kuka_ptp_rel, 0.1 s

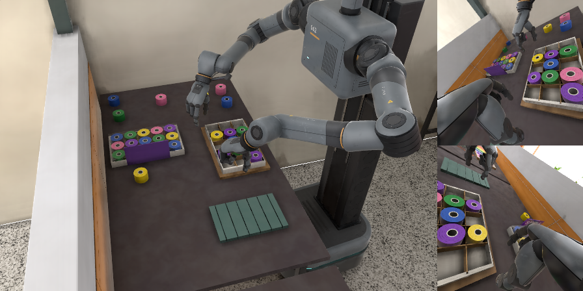R joints 11 57 -31 122 49 -56 8, 513 -190 75, 0 -1 -100, 77 64 0, 41, tips 17 7 123, 27 85 125, 6 44 74, -13 40 66. L joints 51 78 -74 127 58 -35 22, 498 138 104, 0 1 -100, -64 77 0, 41, tips 17 -7 123, 27 -85 125, 6 -44 75, -13 -40 67. Torso joints 660. Base. Camera 864 1023 997, -25 -72 -65, -94 34 -1

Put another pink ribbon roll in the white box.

R: PTP_REL {A1 0.28, A2 1.74, A3 1.69, A4 -3.04, A5 4.96, A6 1.17, A7 -4.45}
L: GRIP(40.5)
